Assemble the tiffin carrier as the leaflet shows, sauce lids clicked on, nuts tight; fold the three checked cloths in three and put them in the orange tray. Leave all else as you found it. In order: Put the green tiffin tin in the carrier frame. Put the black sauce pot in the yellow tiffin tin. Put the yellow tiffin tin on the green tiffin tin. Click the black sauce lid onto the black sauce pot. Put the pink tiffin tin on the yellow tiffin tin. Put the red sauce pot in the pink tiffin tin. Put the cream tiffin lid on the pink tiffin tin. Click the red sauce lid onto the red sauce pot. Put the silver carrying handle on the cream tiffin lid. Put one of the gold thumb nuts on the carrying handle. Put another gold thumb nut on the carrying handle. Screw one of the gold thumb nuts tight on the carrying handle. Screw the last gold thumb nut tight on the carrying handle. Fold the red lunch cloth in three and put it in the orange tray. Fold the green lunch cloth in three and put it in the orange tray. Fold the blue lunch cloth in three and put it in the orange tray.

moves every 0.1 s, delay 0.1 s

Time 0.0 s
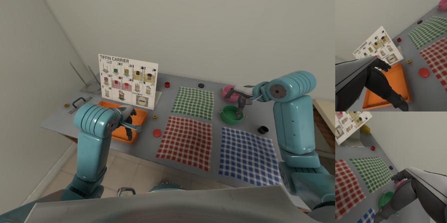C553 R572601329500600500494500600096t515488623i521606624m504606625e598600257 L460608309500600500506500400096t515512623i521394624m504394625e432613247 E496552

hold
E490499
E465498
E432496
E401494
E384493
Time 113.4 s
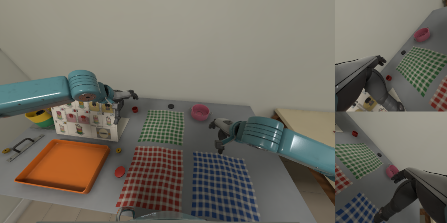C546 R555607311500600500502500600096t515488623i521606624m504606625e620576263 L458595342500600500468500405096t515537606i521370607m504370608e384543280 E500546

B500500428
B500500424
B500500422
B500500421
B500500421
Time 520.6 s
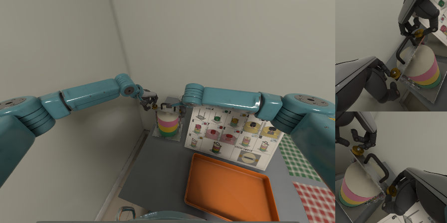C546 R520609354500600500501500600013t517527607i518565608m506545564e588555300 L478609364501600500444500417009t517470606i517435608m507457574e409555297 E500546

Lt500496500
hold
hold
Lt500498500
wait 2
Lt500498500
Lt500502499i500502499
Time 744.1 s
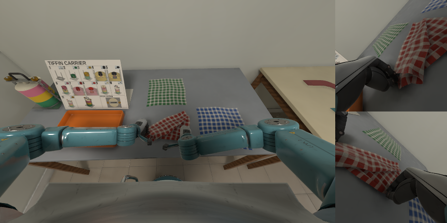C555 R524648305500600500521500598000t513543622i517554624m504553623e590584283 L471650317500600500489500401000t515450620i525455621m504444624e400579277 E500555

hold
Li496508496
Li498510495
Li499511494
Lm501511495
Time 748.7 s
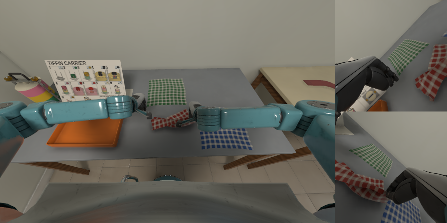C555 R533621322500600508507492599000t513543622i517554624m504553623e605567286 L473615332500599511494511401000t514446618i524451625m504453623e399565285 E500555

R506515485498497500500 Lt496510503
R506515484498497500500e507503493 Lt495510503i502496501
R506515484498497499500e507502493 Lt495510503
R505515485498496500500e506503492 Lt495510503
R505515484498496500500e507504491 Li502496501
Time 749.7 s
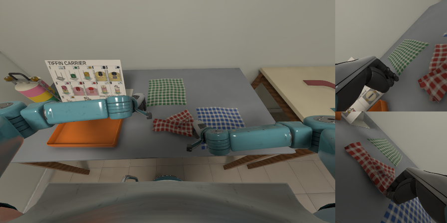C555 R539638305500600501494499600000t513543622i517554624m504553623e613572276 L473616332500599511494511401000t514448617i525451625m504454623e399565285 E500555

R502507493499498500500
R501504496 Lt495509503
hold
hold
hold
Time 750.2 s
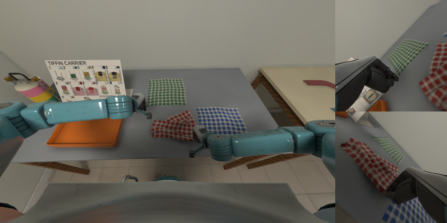C555 R540640302500600500492500600000t513543622i517554624m504553623e613573275 L473616332500599511494511401000t514448616i525451625m503453623e399565285 E500555

hold
Lm498494503
L500501499t495508502i502494501
L502503497t495513502i502490502m498490503
L503506494499499500500t496520503i503484503m498487503
L505509491t496525504i503484503m499486502
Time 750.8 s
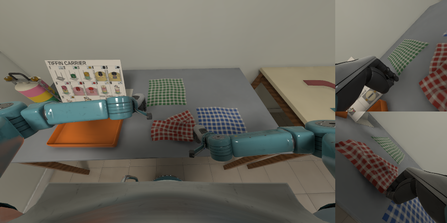C555 R540640302500600500492500600000t513543622i517554624m504553623e613573275 L473616331500599510494510401000t512453617i525449626m502448625e400566285 E500555

L507512489498499500500t499517503i501489502m500489500
L509515486497499500500t501508503i499491501
L509517484497499500500t502502502i499493500m501497499
L509518483498499500500t503500502i499493500m502499500
L510518484498498500500t503499501i499495499
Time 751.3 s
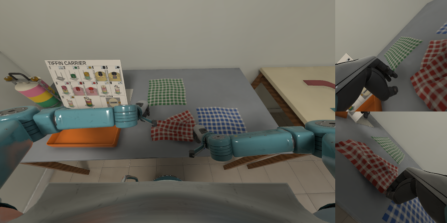C555 R540640302500600500492500600000t513543622i517554624m504553623e613573275 L477623325500600507496507400023t510474622i525438628m502434626e403571285 E500555

L510517484497498500500t502499501
L510517484497499500500i498497498
L509518484497499500500t501499501e510510500
L509519484497498500500i498500499
L508519486m501500499
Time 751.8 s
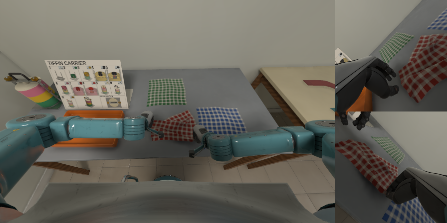C555 R540640302500600500492500600000t513543622i517554624m504553623e613573275 L482632316500600502499502400024t513473623i523434627m503434626e408578284 E500555

L507519487i499501499
L505519489t501500501
L504517491
L503513494
L502509496
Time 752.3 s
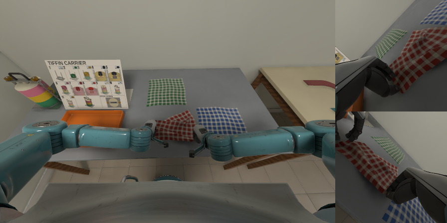C555 R540640302500600500492500600000t513543622i517554624m504553623e613573275 L485643309500600500500500400023t514472624i521435626m504434625e412585281 E500555

L501504498
hold
hold
L500501500
L500503500
L500506500
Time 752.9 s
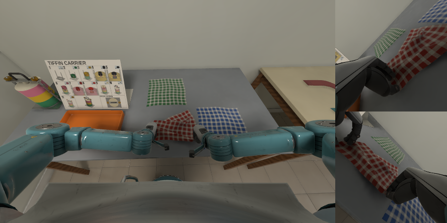C555 R540640302500600500492500600000t513543622i517554624m504553623e613573275 L485644308500600500500500400023t515472625i521435626m504434625e412585281 E500555

L500507500
L500508500e501500501
L500507499
L500506500
L500505499
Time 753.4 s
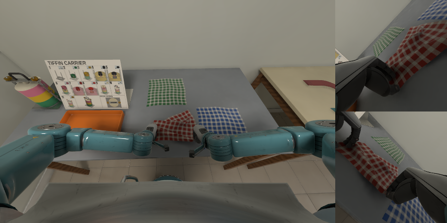C555 R540640302500600500492500600000t513543622i517554624m504553623e613573275 L485648308500600500500500400023t515472625i521435626m504434625e413586280 E500555

hold
hold
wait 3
L500501501
L500502501
L500502500
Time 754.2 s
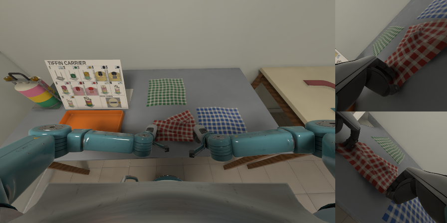C555 R540640302500600500492500600000t513543622i517554624m504553623e613573275 L485649308500600500500500400023t515472625i521435626m504434625e413586280 E500555

hold
L500502500
L500502500
L500500500
hold
Lt501499500
Lt501500500
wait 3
L500501500
L500502500
hold
hold
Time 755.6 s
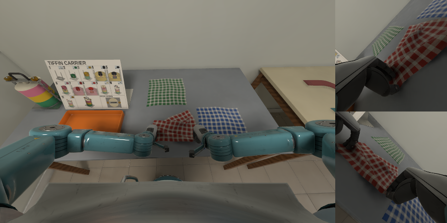C555 R540640302500600500492500600000t513543622i517554624m504553623e613573275 L485650308500600501500501400023t515472625i521435626m504434625e413587280 E500555

L500503500
Lt500499500i500501500
L500503499t500497499i500502499
Lt501492498i500505498m500502499
Lt501487497i499508498m500504499
L500502500t502486496i499508498m500504499
Lt502481493i499511496m500506498
Lt502483493i500511496m500507498
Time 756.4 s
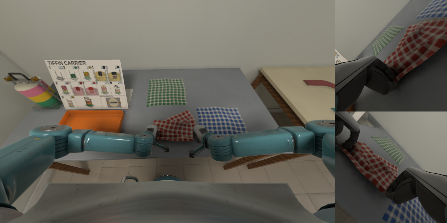C555 R540640302500600500492500600000t513543622i517554624m504553623e613573275 L486650308500600500500500400004t516460621i520444623m504438624e413587280 E500555

L500502500t501489496i500508498m500505499
L500502500t501492497i500507498m500502500
Lt500495499i500505499
Lt500498500i500503499m500499501
Li500503500
Lt500499500
Lt500492498i499507498m500502500
Lt501490496i499508497m500503499
Lt502481492i499514494m500506498
Lt502481491m500506498
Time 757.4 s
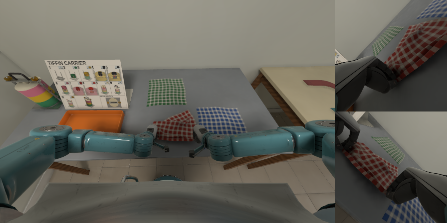C555 R540640302500600500492500600000t513543622i517554624m504553623e613573275 L486650308500600501500501400000t516458622i521445624m504443623e413587280 E500555

Lt502479490i499516493m500506498
Lt503478489
Li499517492m500505498
Lt503478489
L499502499i501518492
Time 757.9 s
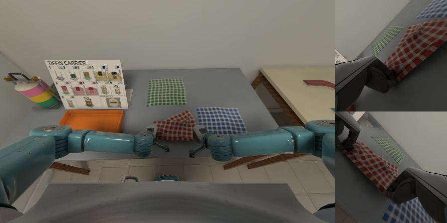C555 R540640302500600500492500600000t513543622i517554624m504553623e613573275 L486650308500600501500501400000t514457621i517445624m504447622e413587280 E500555

Lm501504498
Lt504478489
hold
Lt502479490
hold
Li496517492m500504498
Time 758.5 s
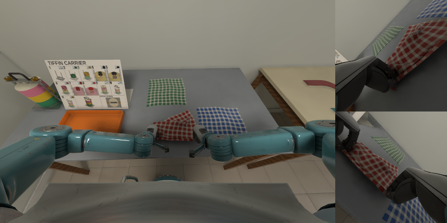C555 R540640302500600500492500600000t513543622i517554624m504553623e613573275 L486650308500600501500501400000t517455621i524446624m504448622e413587280 E500555

hold
hold
Lt501479489m500505498
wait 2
R500498502 L500500500
R500496503 L500496500
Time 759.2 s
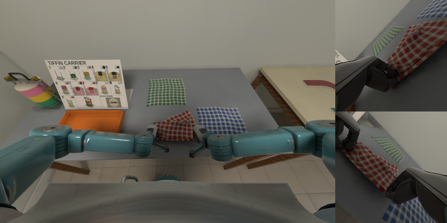C555 R540640302500600500492500600000t513543622i517554624m504553623e613572275 L486650308500600501500501400000t517454621i525446624m504449622e413587280 E500555

R499492506 L499491501i494518492
R499489508 L499486501
R498487511 L499482503
R499486512 L499480507t502478489
R499485513 L498479510
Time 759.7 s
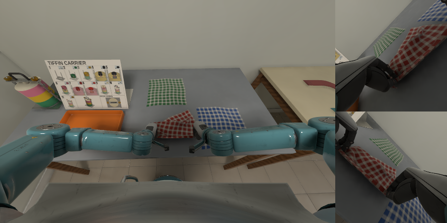C555 R539636305500600500492500600000t513543622i517554624m504553623e613570276 L485645308500600500500500400000t516454621i524446625m504449622e412585281 E500555

R499484513 L498479510e497488509
R498484514 L498479510i496519491
R498485514 L498480510m501504498
R499485513 L499480510i497520491
R499485512e499488507 L498480510t504478489
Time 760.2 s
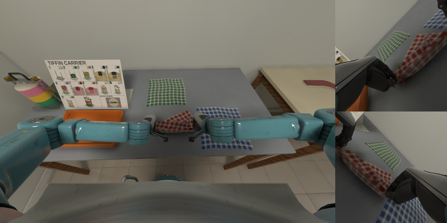C555 R539627312500600500492500600000t513543622i517554624m504553623e613566279 L484634314500600500500500400000t514454622i520445625m504449622e411580284 E500555

R499484513 L498480510
R498484512502501500500 L498480510m501505498
R498484512504501500500 L498480510502500500500
R498484511505502500500 L498480510504500500500i500521490e498489506
R498484510506502500500 L498481510505500500500t504477488
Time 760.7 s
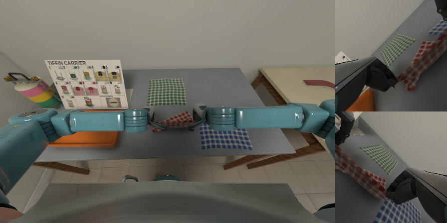C555 R538619319500600503493497600000t513543622i517554624m504553623e612561282 L484623319500600501500501400000t515454622i520446625m505449623e410575287 E500555

R498483510506502500500 L498481511505500500500
R498483511505501500500 L498481511506500500500
R498483511505501500500 L498481511506500500500
R498484510505502500500 L498481511506500500500
R498483510506502501500 L498480511506500500500
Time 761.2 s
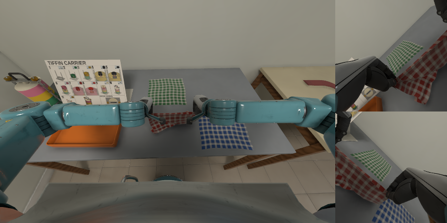C555 R537610325500599513496487599000t513543622i517554624m504553623e611559285 L482613325500599511500511401000t515454622i520446625m505449623e409570289 E500555

R498483511506502501500e497492505 L498481511506500500500
R498484511505502500500 L498482511506500501500
R498485510505502500500 L498483510505500501500e498489504
R498487508504501500500 L498484509504500500500
R499490506503501500500 L498488507504500500500
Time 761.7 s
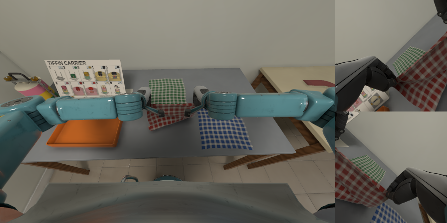C555 R536601331500597523500477597000t513543622i517554624m504553623e609555287 L481602332500598522500522402000t515454622i520446625m505449623e408564292 E500555

R499493505503501500500 L499492504
R500496503 L500495503
R500498501 L500498501501500500500
L500500500
hold
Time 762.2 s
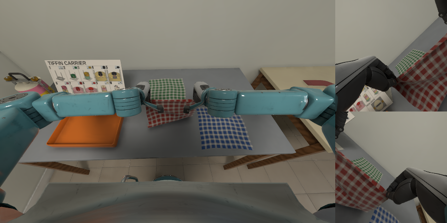C555 R536598333500597526501474597000t513543622i517554624m504553623e609555288 L481599334500597525500525403000t515454622i520446625m505449623e408564292 E500555

hold
hold
hold
hold
hold
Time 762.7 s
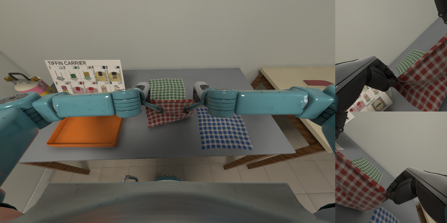C555 R536598333500597526501474597000t513543622i517554624m504554623e609555288 L481599333500597526500526403000t515454622i520446625m505449623e408564292 E500555

R500497500 L500497501
R499493501 L499493501
R498489502501500500500 L498489502501500500500
R498486502 L498486502
R497483503502500500500 L498483503502500500500
R497480504502500500500 L497480503
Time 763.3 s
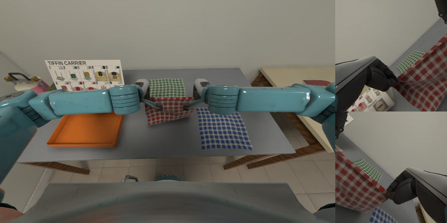C555 R535594334500596527501473596000t513543622i517554624m504554623e608553289 L480595334500596526500526404000t515454622i520446625m505449623e407562292 E500555

R497479503502500500500 L497479504502500500500e496487503
R497479503502500500500 L497479504502500500500
R497480504502500500500 L497479503502500500500
R498479504502500500500e498487504 L497479503502500500500
R497479504502500500500 L497479504502500500500
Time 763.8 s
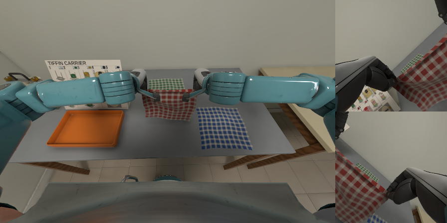C555 R533582336500595531501469595000t513543622i517554624m504554623e607547291 L479583336500595530500530405000t515454622i520446625m505449623e406556294 E500555

R497479503502500500500 L497480504502500500500
R497481503502500500500 L497481504502500500500
R498484503 L498484503502500500500
R498488502501500500500 L498488502
R499491501 L499492501
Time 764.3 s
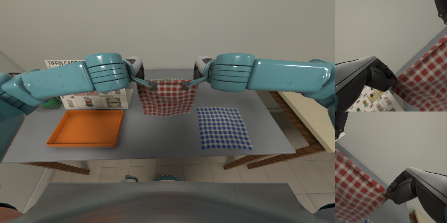C555 R532573337500594533501467594000t513543622i517554624m504554623e605543293 L477574338500594533500533406000t515454622i520446625m505449623e405552295 E500555

L499496501
R500499501
hold
hold
hold
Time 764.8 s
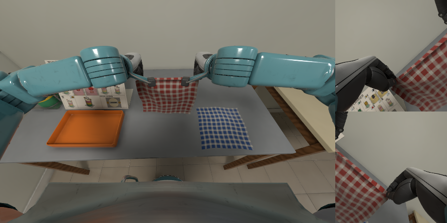C555 R532571338500594534501466594000t513543622i517554624m504554623e605542293 L477571339500594533500533406000t515454622i520446625m505449623e405551295 E500555

hold
hold
hold
hold
hold
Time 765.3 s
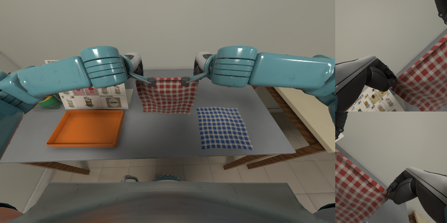C555 R532571338500594534501466594000t513543622i517554624m504554623e605542293 L477571339500594534500534406000t515454622i520446625m505449623e405551295 E500555

hold
hold
hold
hold
hold
